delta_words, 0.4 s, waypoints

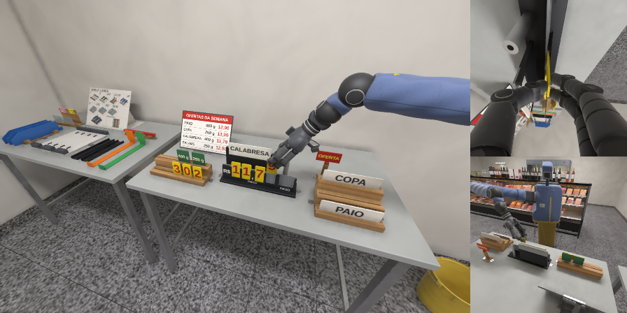R 155 402 614, -53 82 21, -31 5 -95, 0, tips 0 -12 176, 15 9 179, -15 10 178. Base. Head 2 32. Camera 1414, 0 53 85, 100 0 0

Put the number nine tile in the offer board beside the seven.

R right 1 down 16 away 2 tipaway 1 cw 2t500512495i500489496m500491496
